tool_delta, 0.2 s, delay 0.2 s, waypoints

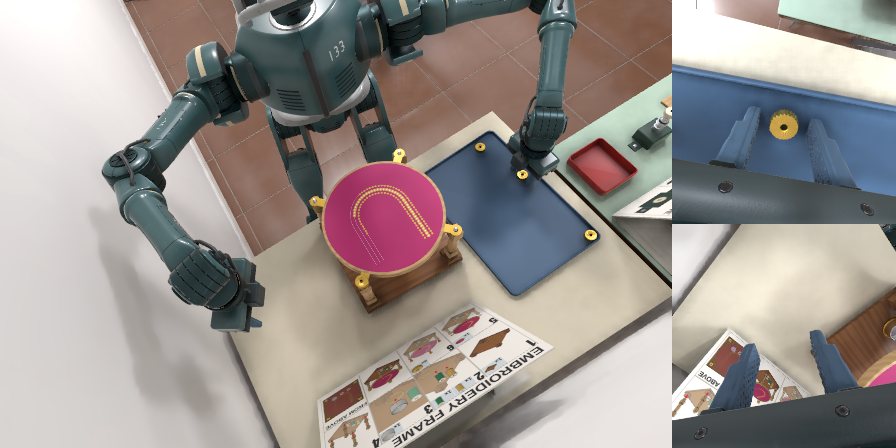R -280 704 147, 0 100 0, 3 0 100, 48. L 290 962 505, 0 100 0, 50 0 -87, 44. Base. Camera 982, -17 91 38, 98 18 0

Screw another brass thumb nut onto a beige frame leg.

R500500500 L500500500500500501456 B500501501
